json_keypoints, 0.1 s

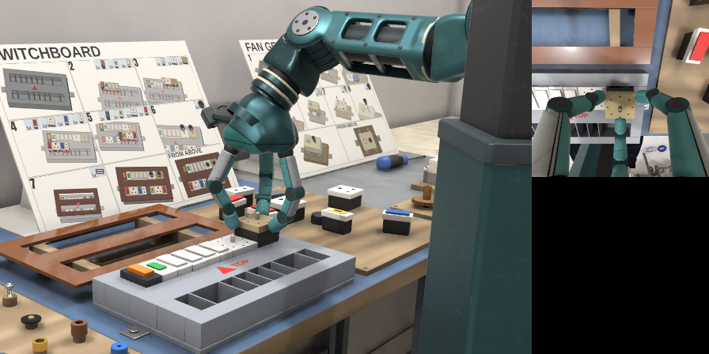R 249 235 62, 1 0 -100, 25 -97 0, 47, tips 0 -34 152, 28 16 152, -25 14 151. Base. Camera -674 336 340, 97 -11 -23, -11 -99 4
{"arm": {"points": [247.9, 234.7, 181.7, 240.3, 267.1, 61.7, 257.2, 202.6, 61.7], "thumb": [0.0, -33.6, 152.2], "index": [28.5, 16.4, 152.1], "middle": [-24.5, 14.2, 150.9]}, "base": [0.0, 0.0, 0.000]}

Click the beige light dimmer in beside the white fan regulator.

{"arm": {"points": [249.3, 235.0, 175.6, 243.5, 260.4, 55.6, 256.7, 210.1, 55.6], "thumb": [0.0, -21.1, 148.4], "index": [15.5, 3.5, 146.1], "middle": [-16.5, 7.2, 147.0]}, "base": [0.2, 0.0, 0.000]}
